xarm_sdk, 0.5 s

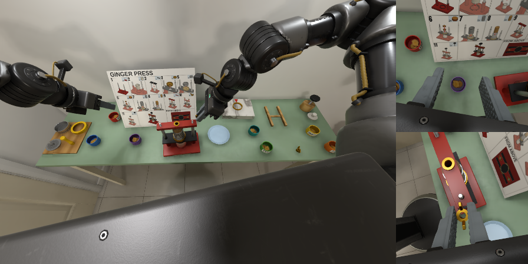R 430 -90 242, 13 47 -87, 96 -27 0, 17. L 529 256 278, 48 -22 -85, -42 -91 0, 53. Base. Camera 117 -15 648, 51 -11 -85, -21 -98 0
right.set_servo_cartesian([429.6, -90.0, 242.1, 179.8, -29.5, 74.5])
right.set_gripper_position(130)
left.set_servo_cartesian([528.9, 255.5, 277.8, -179.9, -32.0, -25.0])
left.set_gripper_position(410)
base.move(0.0, 0.0, 0.0)

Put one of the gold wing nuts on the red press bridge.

right.set_servo_cartesian([437.4, -60.4, 232.9, 179.8, -29.5, 74.6])
right.set_gripper_position(60)
base.move(-0.1, 0.0, 0.0)
